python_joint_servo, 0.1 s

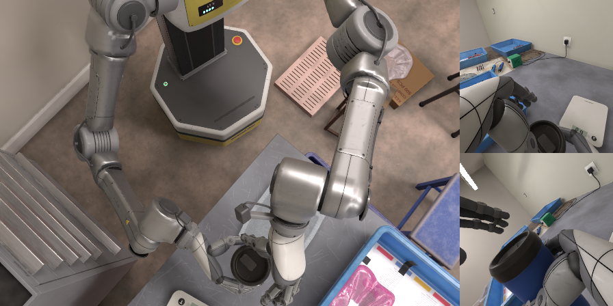R joints 17 41 6 96 -110 38 -124, 702 -301 184, 49 84 -22, 87 -50 1, 71, tips 12 8 134, 24 94 136, 6 96 135, -12 97 131. L joints 98 3 -48 41 -117 64 -125, 702 -308 297, -8 -44 -89, -99 17 0, 104, tips 9 10 133, 25 -112 135, 7 -113 135, -11 -113 131. Torso joints 589. Camera 609 -308 1017, -17 12 -98, 55 83 0
right.servo_j([0.296, 0.707, 0.097, 1.678, -1.922, 0.663, -2.167])
right.gripper.move(0.071)
right.move_thumb(0.012, 0.008, 0.134)
right.move_index(0.024, 0.094, 0.136)
right.move_middle(0.006, 0.096, 0.135)
right.move_ring(-0.012, 0.097, 0.131)
left.servo_j([1.711, 0.058, -0.841, 0.718, -2.040, 1.118, -2.178])
left.gripper.move(0.104)
left.move_thumb(0.009, 0.010, 0.133)
left.move_index(0.025, -0.112, 0.135)
left.move_middle(0.007, -0.113, 0.135)
left.move_ring(-0.011, -0.113, 0.131)
torso.move(0.589)

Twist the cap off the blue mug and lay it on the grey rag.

right.servo_j([0.301, 0.723, 0.094, 1.684, -1.938, 0.674, -2.163])
right.gripper.move(0.056)
right.move_thumb(0.011, 0.050, 0.126)
right.move_index(0.023, 0.071, 0.134)
right.move_middle(0.007, 0.084, 0.134)
right.move_ring(-0.011, 0.090, 0.131)
left.servo_j([1.681, 0.037, -0.858, 0.698, -2.048, 1.079, -2.193])
